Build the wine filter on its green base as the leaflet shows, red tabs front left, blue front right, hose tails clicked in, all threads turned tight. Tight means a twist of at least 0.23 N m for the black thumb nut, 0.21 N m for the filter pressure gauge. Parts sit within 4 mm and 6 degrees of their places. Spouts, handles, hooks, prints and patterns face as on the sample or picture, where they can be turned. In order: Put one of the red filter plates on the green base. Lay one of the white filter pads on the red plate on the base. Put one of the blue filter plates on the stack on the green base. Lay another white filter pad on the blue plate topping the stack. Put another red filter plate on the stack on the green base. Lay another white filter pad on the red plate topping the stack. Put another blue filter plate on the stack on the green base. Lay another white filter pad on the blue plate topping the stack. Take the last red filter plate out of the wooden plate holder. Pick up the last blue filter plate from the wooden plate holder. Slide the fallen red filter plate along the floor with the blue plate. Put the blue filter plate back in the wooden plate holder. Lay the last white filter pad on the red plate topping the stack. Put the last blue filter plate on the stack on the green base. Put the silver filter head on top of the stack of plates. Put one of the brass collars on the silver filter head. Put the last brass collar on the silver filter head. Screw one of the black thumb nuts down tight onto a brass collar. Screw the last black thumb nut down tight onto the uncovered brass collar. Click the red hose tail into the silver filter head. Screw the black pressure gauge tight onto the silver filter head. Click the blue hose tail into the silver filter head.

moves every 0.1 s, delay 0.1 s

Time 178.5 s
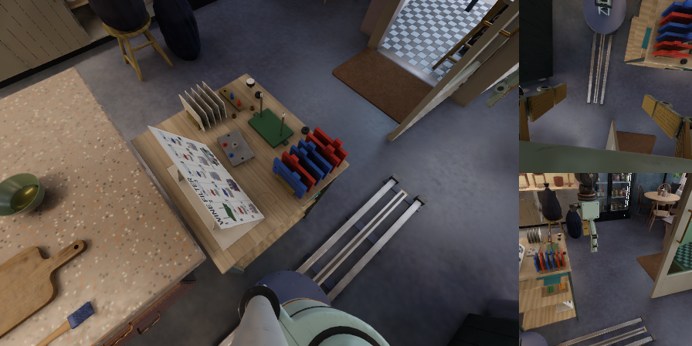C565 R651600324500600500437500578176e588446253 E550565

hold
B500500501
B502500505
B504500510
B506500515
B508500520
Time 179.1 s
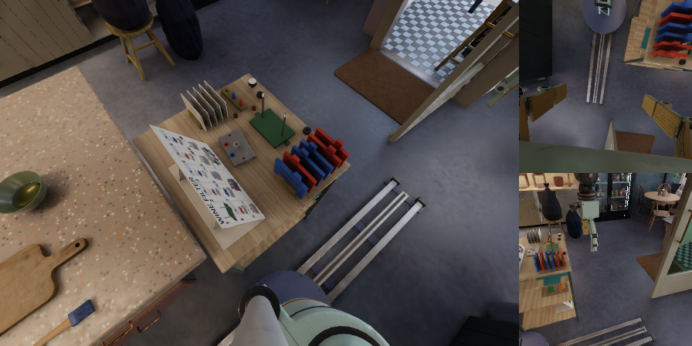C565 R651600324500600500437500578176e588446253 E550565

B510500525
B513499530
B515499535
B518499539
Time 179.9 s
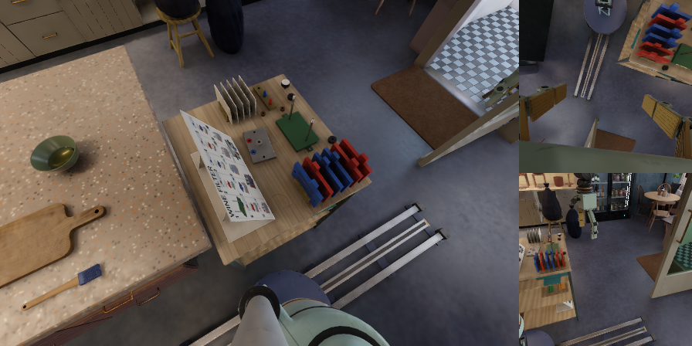C565 R651600324500600500437500578176e587446253 E550565

B534490560
B538488564
B542486567
B544482569
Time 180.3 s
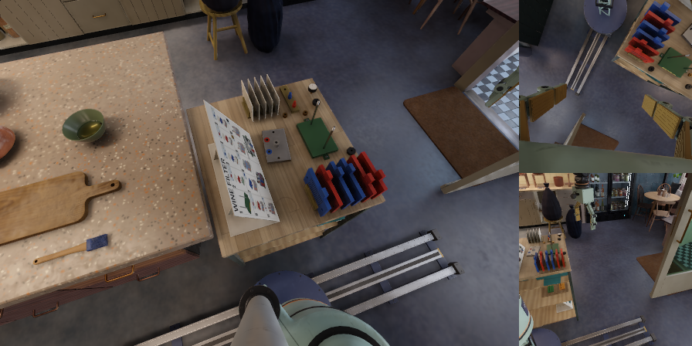C565 R651600324501600500437501578176e588446253 E550565

B546477573
B548473575
B551469578
B552464580
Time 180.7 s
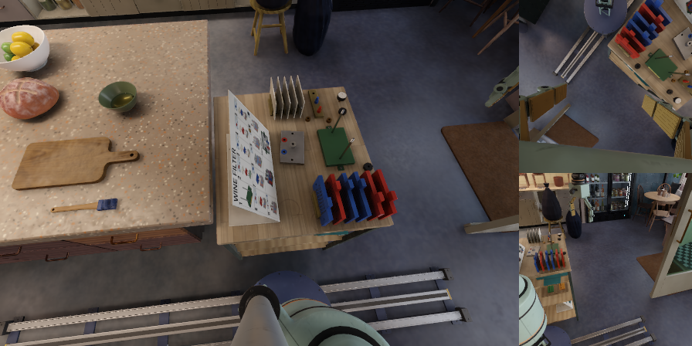C565 R651600324501600499437501578176e588446253 E550565

B552458582
B551454583
B550449585
B548445586
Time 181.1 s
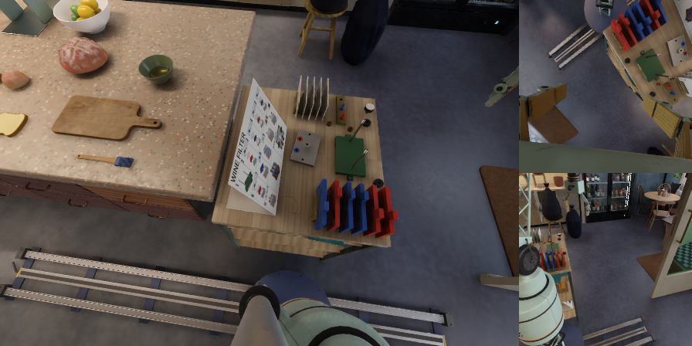C565 R651600324501600499437501578176e588446253 E550565

B545440587
B541436586
B538434586
B533432587
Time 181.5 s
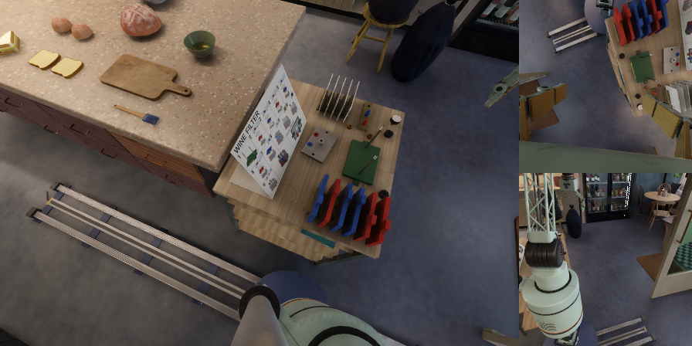C565 R651600324501600499437501578176e588446253 E550565

B527431586
B523431585
B518431584
B513432584
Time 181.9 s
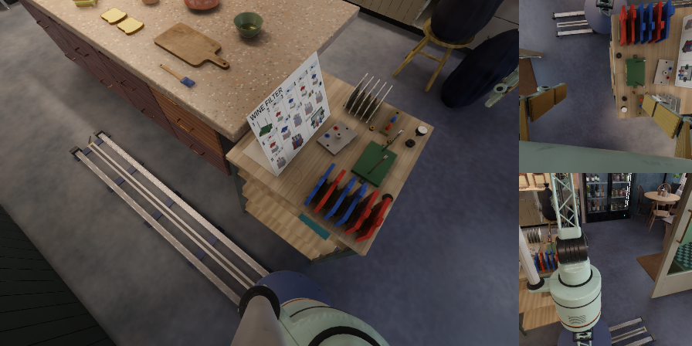C565 R651600324501600499437501578176e588446253 E550565

B508435581
B504438579
B500441577
B496445575
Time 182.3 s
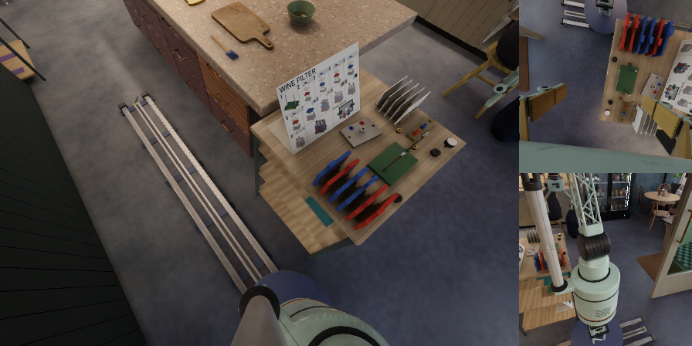C565 R651600324501600499437501578176e588446253 E550565

B494449573
B492453569
B490458566
B489463562
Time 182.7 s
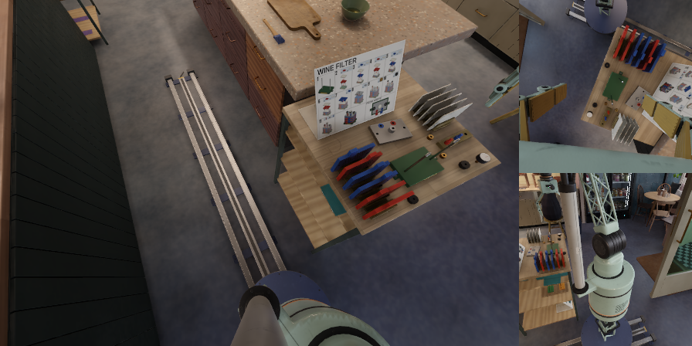C565 R651600324501600499437501578176e587446253 E550565

B489467559
B489471555
B489475552
B489478547
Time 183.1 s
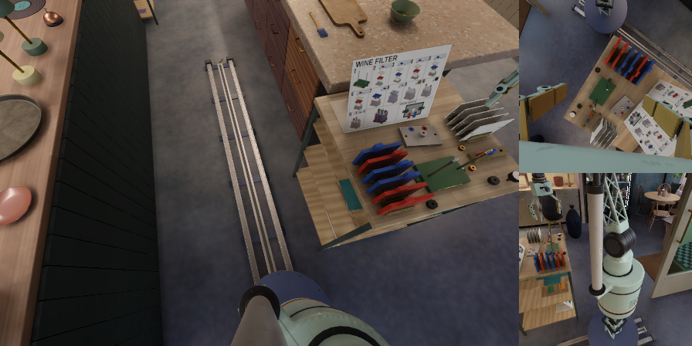C565 R651600324501600499437501578176e587446253 E550565

B489481543
B491484538
B492487534
B493490529
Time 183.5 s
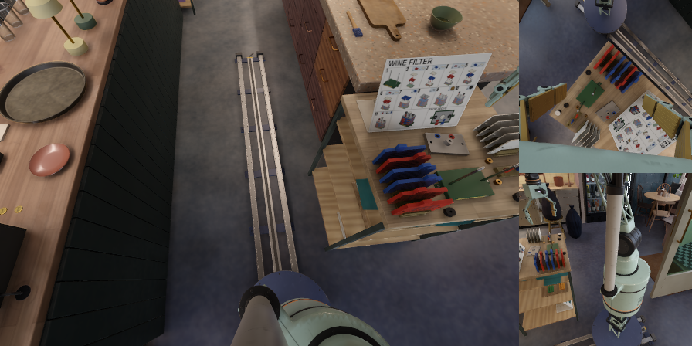C565 R651600324501600499437501578176e588446253 E550565

B494492524
B495494519
B497496514
B498497509
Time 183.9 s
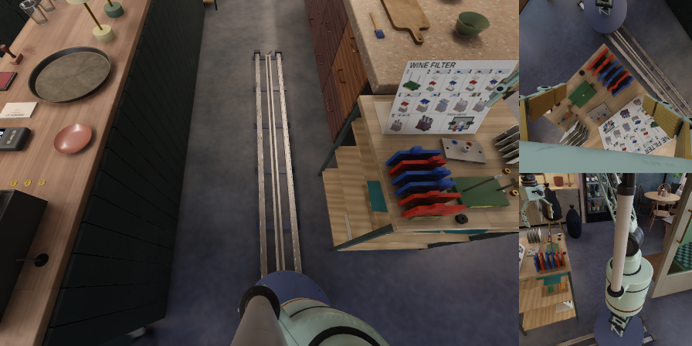C565 R651600324500600500437501578176e588446253 E550565

hold
hold
hold
hold
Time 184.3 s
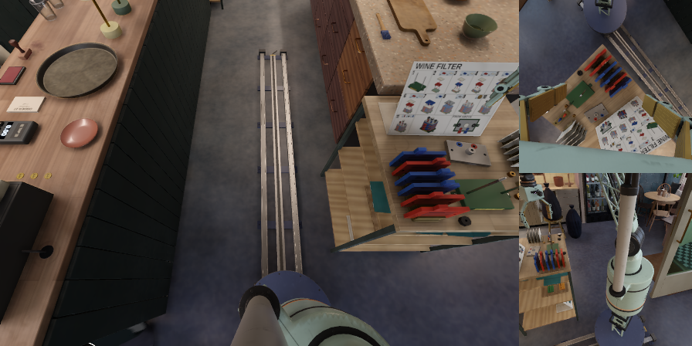C565 R651600324500600500437500578176e588446253 E550565

hold
E495498
E478491
E449478
E415464
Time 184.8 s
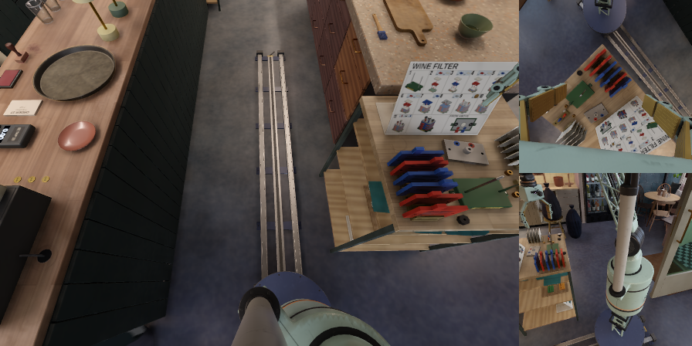C564 R649600327500600500435500576176e587446255 E549564

E385452
E364443
E354439
E355440
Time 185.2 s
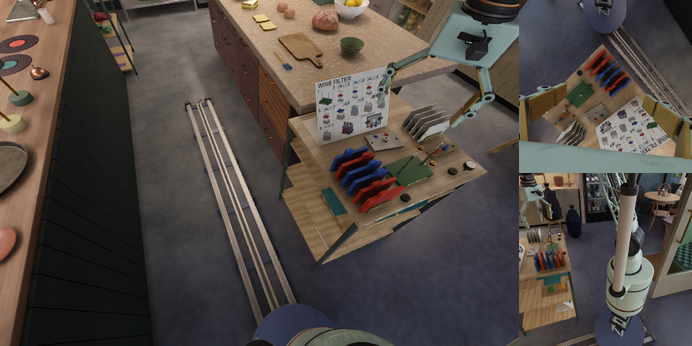C554 R597603378500600500409500542176e571449286 E524554

E370446
E395456
E429470
hold
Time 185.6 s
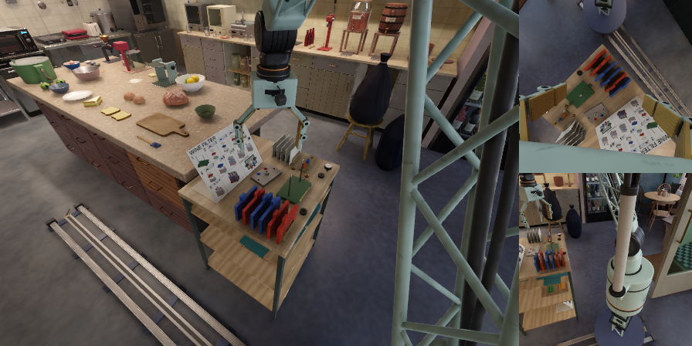C540 R501608404500600500401500486176e529454313 E491540

hold
hold
hold
hold
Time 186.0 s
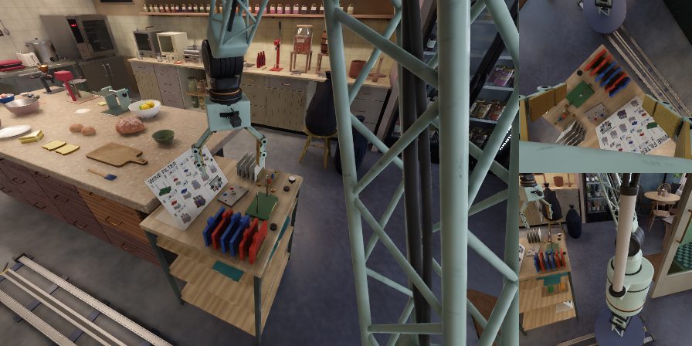C537 R477609402500600500404500473176e518455316 E484537

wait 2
R499504500502497499500
R498509500505494499500
R497514500508491499500
R497517500511489499500
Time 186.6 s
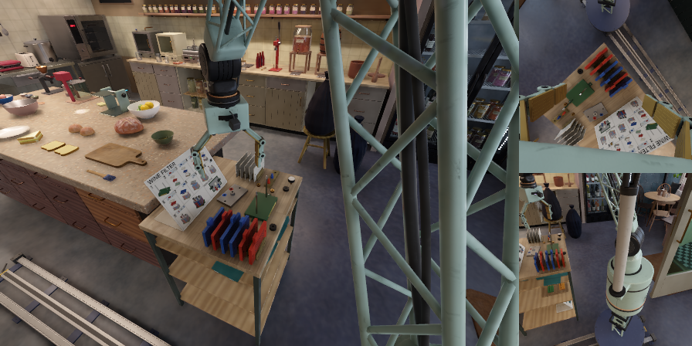C537 R477611402501600503405502468176e517455315 E484537

R495520500512487499500
R494521499512486500500
R495521500511485501500
R495521499510485501500
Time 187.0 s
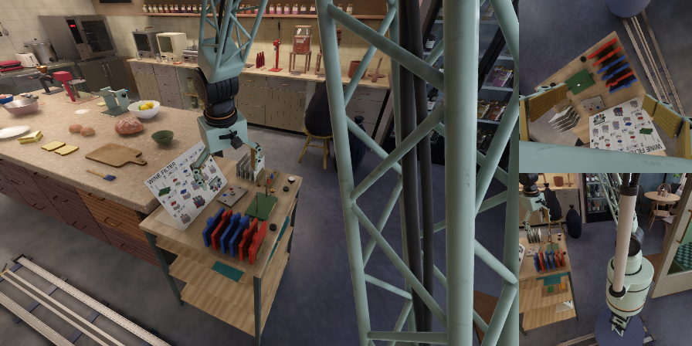C537 R475620402500598519413509452176e515454312 E484537

R494523499510485502500
R494525500509485504500
R494525500508485505500
R494526500508485506500
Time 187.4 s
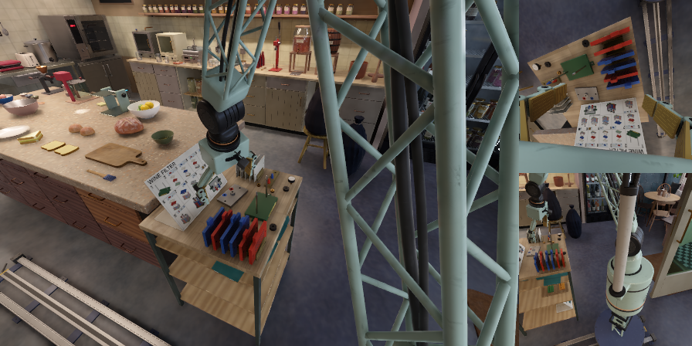C537 R472630402492595532426515435176e513455314 E484537

R493528499507485508500
R493529498506485510500
R492531498504486512500
R492531498503487513500
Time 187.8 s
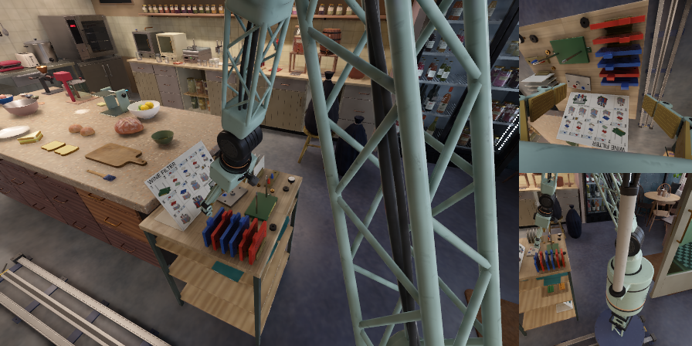C537 R469642402475589537441516421176e513460324 E484537

R493530499502488514500
R493529499501489516500
R493528500499490517500
R495526499499492516500
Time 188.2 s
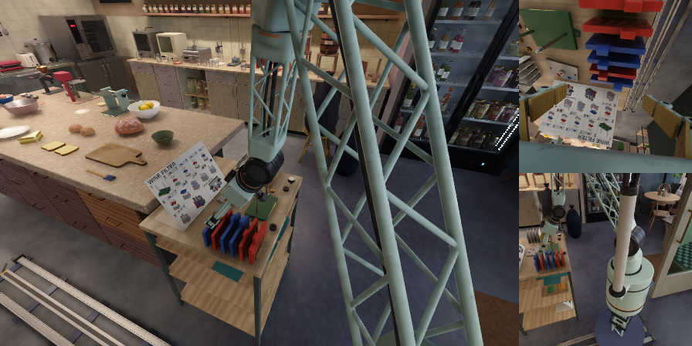C537 R466654401452581534453510412176e516471345 E484537

R497523499499495513500
R498519500499497509500
R500512501
hold
